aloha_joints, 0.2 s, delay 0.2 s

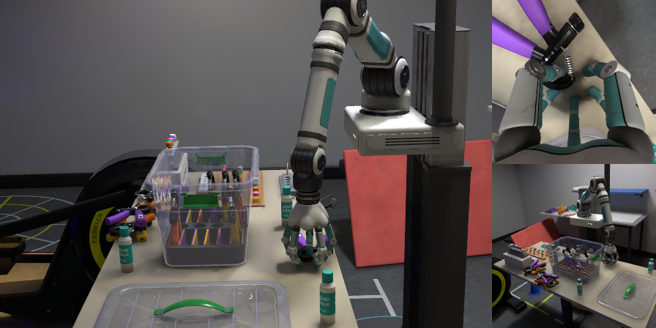R joints -58 46 109 0 24 -24, 320 410 16, 0 0 -100, 14 99 0, 52, tips 0 -34 147, 32 -10 147, 20 27 147, -20 28 147, -33 -10 147. Torso joints 691. Base. Camera 452 2100 718, 1 -97 -26, -100 0 -3
[-1.006, 0.811, 1.910, -0.002, 0.418, -0.426, 0.33, 0.000, -0.034, 0.147, 0.032, -0.010, 0.147, 0.020, 0.027, 0.147, -0.020, 0.028, 0.147, -0.033, -0.010, 0.147, 0.691, 0.000, 0.000, 0.000]

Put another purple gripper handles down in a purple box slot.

[-1.097, 0.771, 2.007, -0.006, 0.361, -0.676, 0.33, 0.000, -0.034, 0.147, 0.033, -0.010, 0.147, 0.020, 0.027, 0.147, -0.020, 0.028, 0.147, -0.032, -0.010, 0.147, 0.691, 0.000, 0.000, 0.000]
